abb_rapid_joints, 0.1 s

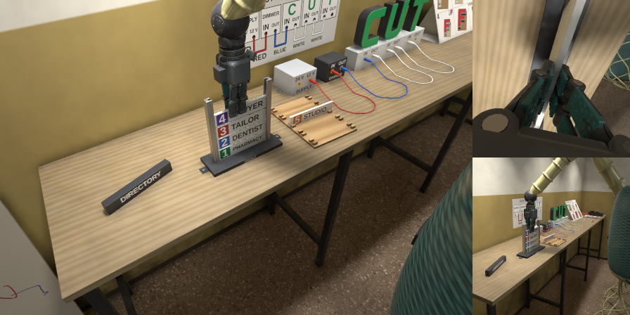R joints 147 -11 10 103 6 -42 -73, 722 -48 170, 0 0 -100, -99 12 0, 7. Torso joints 635. Base. Camera 161 385 613, 60 -45 -66, -64 -77 -5
MoveAbsJ [147.2,-11.1,10.0,103.3,5.7,-42.4,-72.6], vmax, fine, tool0;
g_MoveTo 7.2;
Set_torso [634.9];
Set_base [0.0,0.0,0.0];

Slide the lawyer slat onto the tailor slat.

MoveAbsJ [147.1,-11.1,10.0,103.5,5.6,-42.1,-72.6], vmax, fine, tool0;
g_MoveTo 0.3;
